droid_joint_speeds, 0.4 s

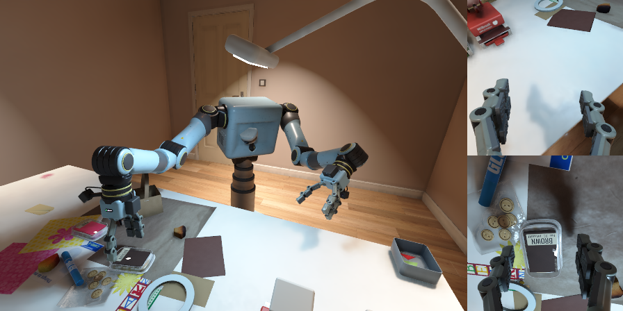R joints 75 38 44 17 -107 -88, 604 -613 44, 6 -4 -100, -86 51 -7, 76. L joints 67 -17 59 40 -87 -67, 695 -96 97, 19 -81 -56, -98 -13 -14, 84. Torso joints 228. Camera 1111 -517 448, -88 35 -33, 37 93 1

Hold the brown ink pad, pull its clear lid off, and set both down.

[0.14, -0.05, -0.43, -0.12, 0.24, -0.15, 0.27, 0.00, 0.00, 0.00, 0.00, 0.00, 0.00, 0.19, 0.000]
